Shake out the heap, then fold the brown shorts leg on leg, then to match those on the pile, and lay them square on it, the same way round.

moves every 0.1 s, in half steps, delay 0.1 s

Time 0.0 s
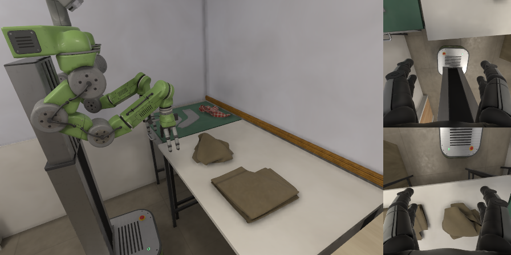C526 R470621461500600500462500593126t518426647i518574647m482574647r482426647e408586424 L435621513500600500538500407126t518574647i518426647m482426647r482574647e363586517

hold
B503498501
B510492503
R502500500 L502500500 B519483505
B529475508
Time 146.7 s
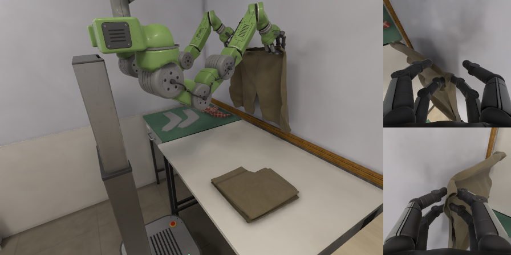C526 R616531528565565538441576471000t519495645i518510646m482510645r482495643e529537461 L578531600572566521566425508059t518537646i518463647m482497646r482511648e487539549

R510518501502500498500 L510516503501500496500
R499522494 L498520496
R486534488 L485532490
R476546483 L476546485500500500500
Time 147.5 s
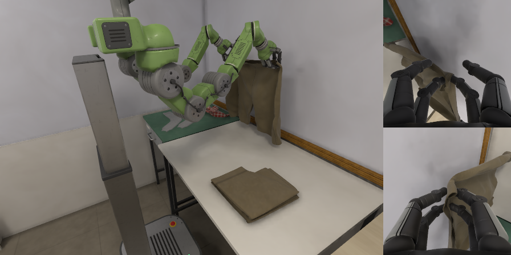C526 R611549524565565540442576471000t519495645i518510646m482510645r482495643e525553458 L572549597573565520565425509059t518537646i518463647m482497646r482511648e483557546

R435562462497500506500 L435562464495502509500
R426562459497498508500 L426562459495502509500
R422564456499498508500 L422562458495502509500
R422566456499500508500 L420564458493502509500
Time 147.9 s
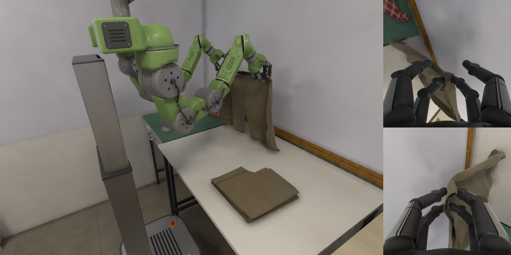C526 R596563517562568539439573470000t519495645i518510646m482510645r482495643e516568451 L558563590570569517569428510059t518537646i518463647m482497646r482511648e474571541

R424568457497500508500 L424568459493502511500
R426570461497498508500 L428570461493504511500
R431572463497498508500 L431572465493504511500
R432574460497498510500 L431572465493502511500
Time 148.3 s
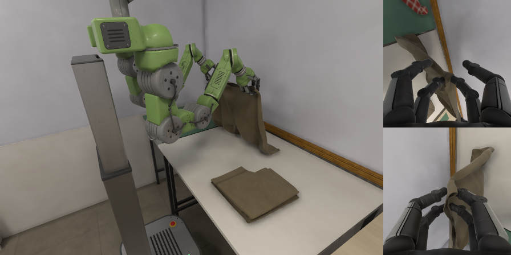C526 R580578508558571539436570469000t519495645i518510646m482510645r482495643e503581441 L541578581566574513573433511059t518537646i518463647m482497646r482511648e463584533

R433574462497500510500 L433572462493502511500
R433574462497500508500 L433572462493502511500
R435572464497498508500 L435572466493504511500
R435572466497498508500 L437572468493504511500
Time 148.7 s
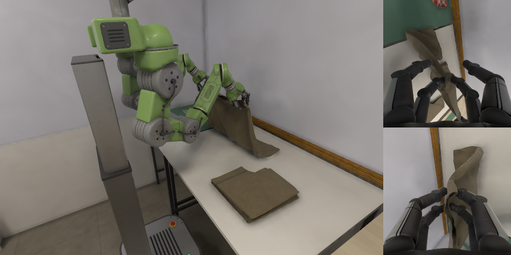C526 R565594500554575538432566468000t519495645i518510646m482510645r482495643e491590429 L527594573561579509578438513059t518537646i518463647m482497646r482511648e451593524

R439570468497498508500 L441570467495502509500
R443570467497498508500 L442568469495502509500
R446564469499500506500 L446564471495502509500
R446564471499500506500 L448562472495502509500
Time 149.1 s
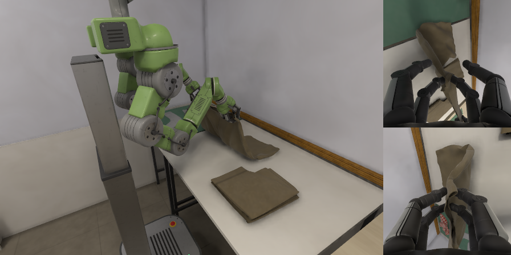C526 R552610493549578538429561466000t519495645i518510646m482510645r482495643e481596418 L514610566556583505582444514059t518537646i518463647m482497646r482511648e441600514

R450562472499498506500 L450560474495502509500
R452560474499498506500 L452560474495502507500
R456556473499500506500 L454558476497502506500
R456554475499500504500 L457556477497502506500
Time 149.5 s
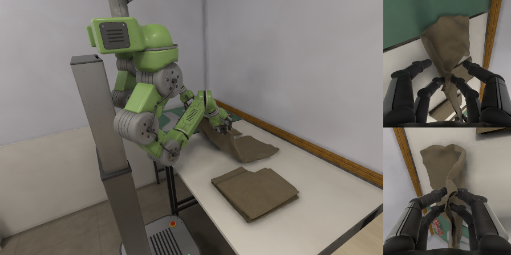C526 R542623487546581537427558465000t519495645i518510646m482511645r482495643e472600406 L503623561552585501584448514059t518537646i518463647m482497646r482511648e433604504

R459552477499500504500 L459552479497500506500
R461552479499498504500 L461550479497500506500
R463550481499498504500 L463548481497502506500
R465548480499500506500 L465548482497502504500
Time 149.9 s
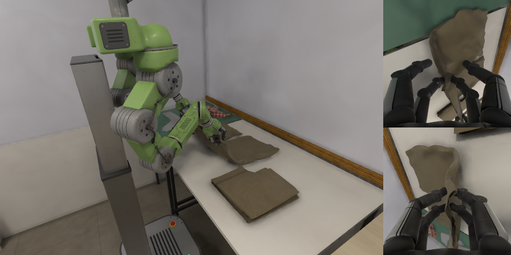C526 R533635483543582537425555464000t519495645i518510646m482511645r482495643e467600397 L495635556548588499587452515059t518537646i518463647m482497646r482511648e428606496

R467544482 L468546484497500504500
R469542482499498504500 L470542484497500504500
R472540484499498504500 L472540486499502506500
R474538485 L476536487499502504500
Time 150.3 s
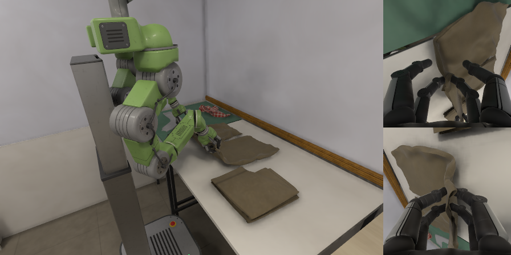C526 R526645479540584536423553463000t519495645i518510646m482511645r482495643e464600390 L488645552546589496588456516059t518537646i518463647m482497646r482511648e425607489

R485522492500500502500 L485520492498500502500
L494506497
hold
hold
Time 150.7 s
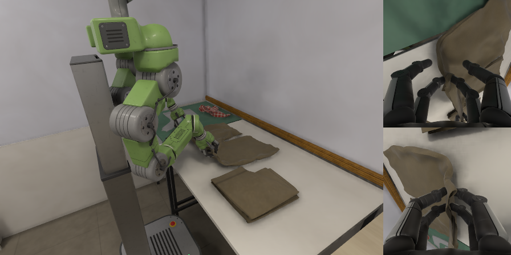C526 R523649477539585536423552463000t519495645i518510646m482511645r482495643e463600387 L485649551544590495589457515059t518537646i518463647m482497646r482511648e424607487

hold
hold
R500500500
R501500504 L501498504
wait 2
R500500500
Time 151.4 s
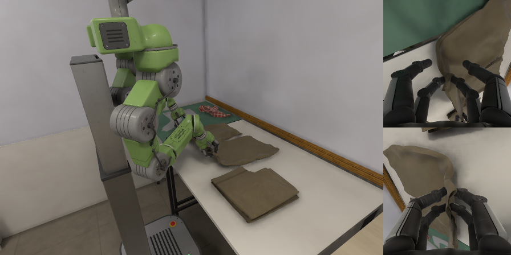C526 R523649478539585536423552463000t519495645i518510646m482511645r482495643e463600388 L485649551544590495589457515059t518537646i518463647m482497646r482511648e424607487

hold
hold
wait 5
Re500498500 Le500510502
hold
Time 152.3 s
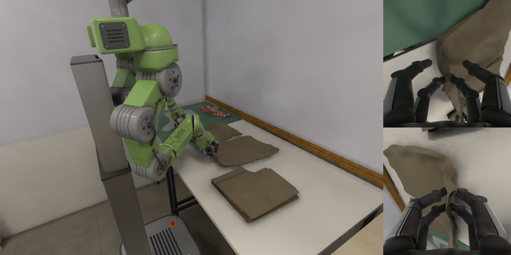C526 R524649478539585536423552463000t519495645i518510646m482511645r482495643e463600388 L485649551544590495589457515059t518537646i518463647m482497646r482511648e424607487

hold
hold
R500500498
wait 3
B496499500
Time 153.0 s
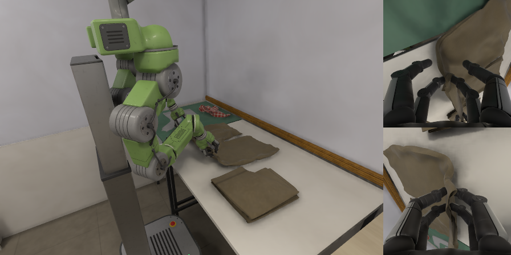C526 R524649478539585536423552463000t519495645i518510646m482511645r482495643e463600388 L485649551544590495589457515059t518537646i518463647m482497646r482511648e424608487

B485498500
B470496500
B458495500
B452494500
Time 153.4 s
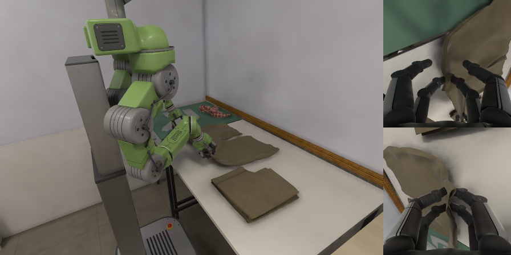C526 R518650474539585536422551463000t519495645i518510646m482511645r482495643e458600383 L479650547544590494589458516059t518537646i518463647m482497646r482511648e419608483

B453494500
B461495500
L509504505 B475497500
hold
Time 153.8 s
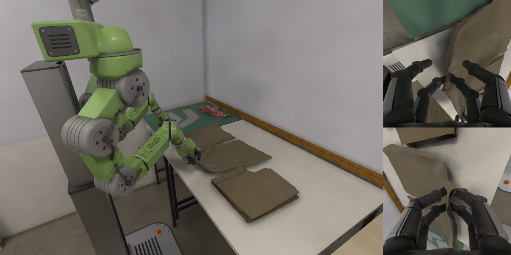C526 R500649462540584536423552463000t519495645i518510646m482511645r482495643e442600372 L462648535545589495589456515059t518537646i518463647m482497646r482511648e402608472

hold
hold
hold
hold
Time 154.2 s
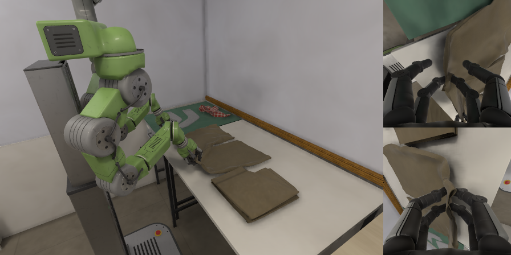C526 R501650463539585536422551463000t519495645i518510646m482511645r482495643e440600372 L463649536544590495589458515059t518537646i518463647m482497646r482511648e401608471

hold
hold
hold
hold
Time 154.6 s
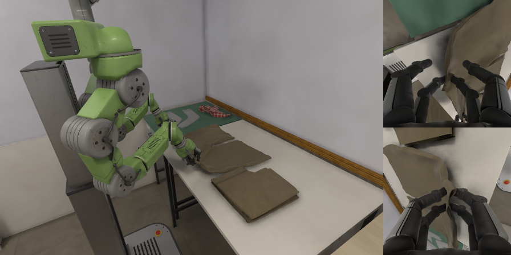C526 R500649461539585536423552463000t519495645i518510646m482511645r482495643e440600371 L461649534544590495589457515059t518537646i518463647m482497646r482511648e401608471

hold
hold
hold
R493506495500500498500 L493504495500500502500
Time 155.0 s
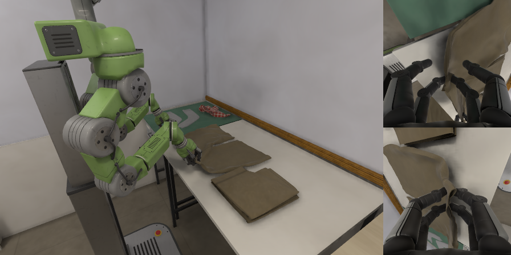C526 R500649462539585536423551463000t519495645i518510646m482511645r482495643e440600371 L462649535544590495589457515059t518537646i518463647m482497646r482511648e401608471

R489514493 L489512493503502506500
R485520492500500498500e500514484 L487520494503504508500e497498494
R500500500500500500500e500500500 L500500500500500500500e498500496
hold
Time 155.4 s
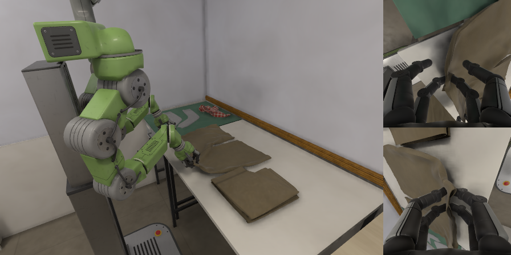C526 R498653460540584536423552463000t519495645i518510646m482511645r482495643e440601369 L460652534541591495591460514059t518537646i518463647m482497646r482511648e400608470

hold
hold
hold
hold
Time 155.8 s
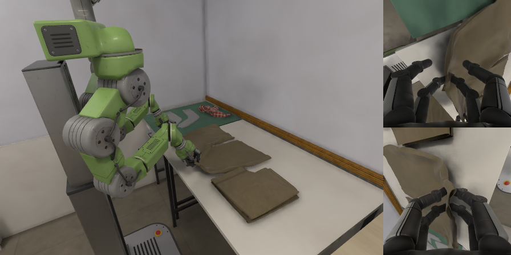C526 R499651461540584536423552463000t519495645i518510646m482511645r482495643e440600370 L461650534542590495590459515059t518537646i518463647m482497646r482511648e400608470

hold
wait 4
R500508498e500510500 L500508500e500510502
R500524498e500526500 L500524500e500526502
R500538500e500538500 L500538500e500538500
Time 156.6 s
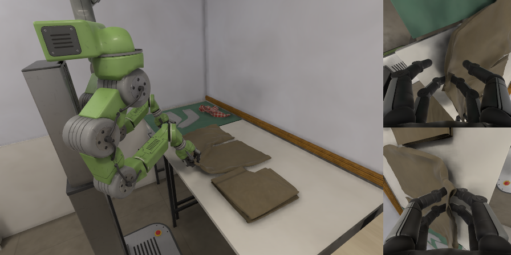C526 R499652461540584536423552463000t519495645i518510646m482511645r482495643e440601370 L461651534542590495590459515059t518537646i518463647m482497646r482511648e400609470

R500542500e500540500 L498540500e500542500
R500536500e500538500 L498536500e500540500
R500522498e500526500 L500522500e500526500
hold
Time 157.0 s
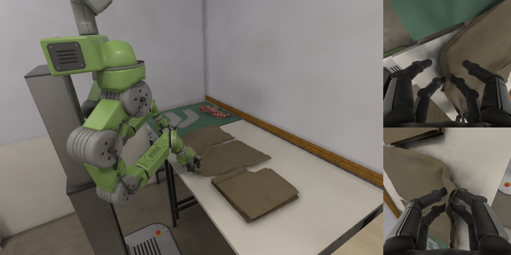C526 R499660461540584536423552463000t519495645i518510646m482511645r482495643e440609370 L461660534542590495590459515059t518537646i518463647m482497646r482511648e400618470

hold
R498500500
hold
hold
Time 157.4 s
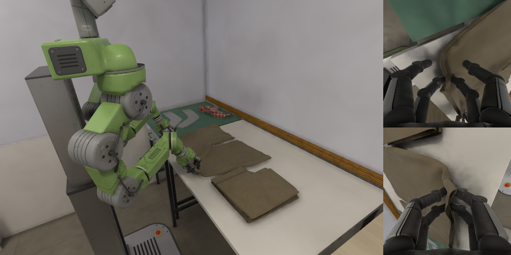C526 R499661461540584536423552463000t519495645i518510646m482511645r482495643e440611370 L461661534542590495590459515059t518537646i518463647m482497646r482511648e400619470

hold
hold
Re500498500 Le500514502
hold
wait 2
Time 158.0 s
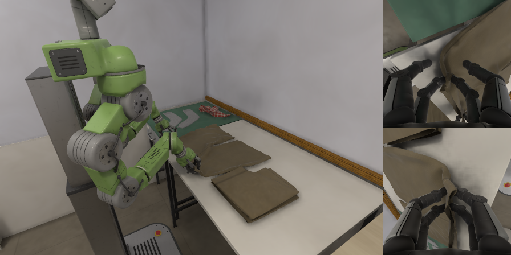C526 R499662461540585536423552463000t519495645i518510646m482511645r482495643e440610370 L461661534542590495590459514059t518537646i518463647m482497646r482511648e400621470

hold
B499500500
B491500500
B481500500
L494498497 B477500500
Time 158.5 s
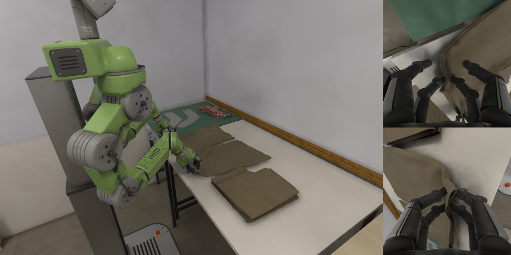C526 R498662461540585535423552463000t519495645i518510646m482511645r482495643e438610369 L460661534542591495590459515059t518537646i518463647m482497646r482511648e399620470

B484500500
hold
hold
hold
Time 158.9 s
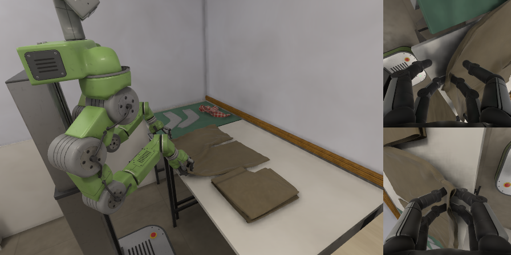C526 R490661456541584536423553463000t519495645i518510646m482511645r482495643e432610366 L452660530543590496590458514059t518537646i518463647m482497646r482511648e393620467

hold
hold
hold
hold
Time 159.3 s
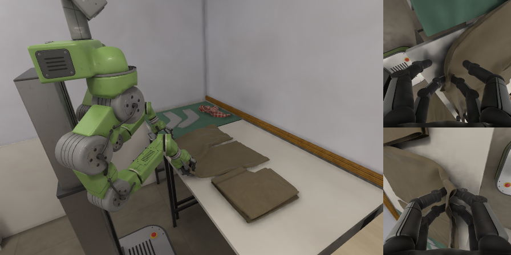C526 R493662458540585535423552463000t519495645i518510646m482511645r482495643e433610366 L455661531542591495590459515059t518537646i518463647m482497646r482511648e393620467

hold
hold
Lt500497501i500504500m500533477r500463475
R498500500t500517490i500471483m500473484r500523486 L498498500t500496500m500492497r500504495
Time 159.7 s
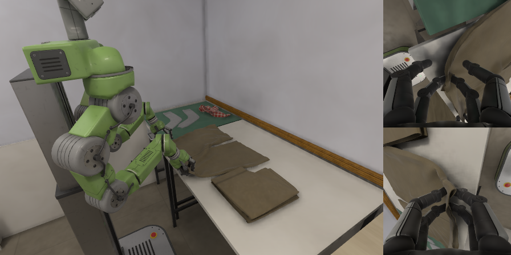C526 R492661457540584536423552463000t519495645i518510646m482511645r482495643e433610366 L453661530542590495590459514059t518537646i518463647m482497646r482511648e393620467

R496498497t500497498i500493495m500494495r500501498 L496496497t500502500i500498500m500452497r500536495
R495496495t500475502i500519501m500519501r500476503e499508496 L494496497t500504500m500446496r500541494e500498498
R496496497t500470502i500527501m500526501r500468503e499510496 L496498497m500463499r500531498
R496496499t500473502i500529502m500527502r500469503e501510496 L496498497m500495501r500505501e500500498
